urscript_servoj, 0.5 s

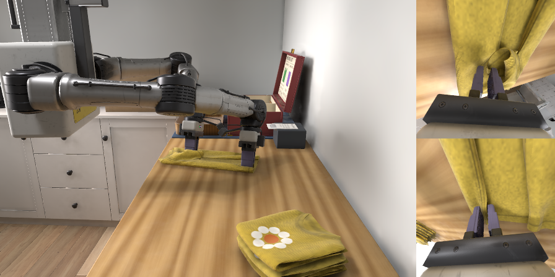R joints 89 5 -109 56 93 -90 -112, 627 -76 24, -10 -30 -95, 30 90 -31, 12. L joints 92 31 -110 112 94 -55 59, 435 47 28, -10 -30 -95, -30 -90 32, 13. Torso joints 339. Base. Camera 496 -1065 427, 0 95 -31, 100 -1 -1
servoj([1.5458, 0.0959, -1.9088, 0.9739, 1.6266, -1.5731, -1.9514]) # right
rq_move(221) # right
servoj([1.6057, 0.5327, -1.9240, 1.9503, 1.6437, -0.9664, 1.0332]) # left
rq_move(221) # left
set_torso([0.339])
set_base([0.000, 0.000, 0.0000])

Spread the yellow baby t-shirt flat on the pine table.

servoj([1.5412, 0.1178, -1.8838, 0.9992, 1.6273, -1.5322, -1.9459]) # right
servoj([1.6301, 0.5158, -1.9427, 1.9571, 1.6156, -1.0037, 1.0717]) # left
rq_move(220) # left
